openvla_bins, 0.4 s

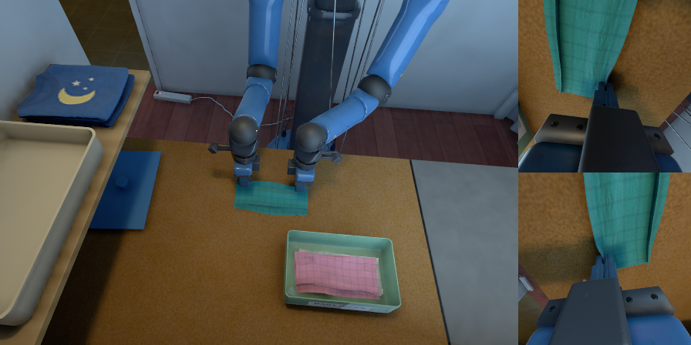R -45 28 998, -2 60 80, -6 80 -60, 5. L 125 44 994, -2 59 80, 6 -80 59, 3. Base. Camera 862, 2 -56 -83

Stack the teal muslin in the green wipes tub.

128 124 120 124 127 128 0 128 124 120 128 128 128 0 128 128 128
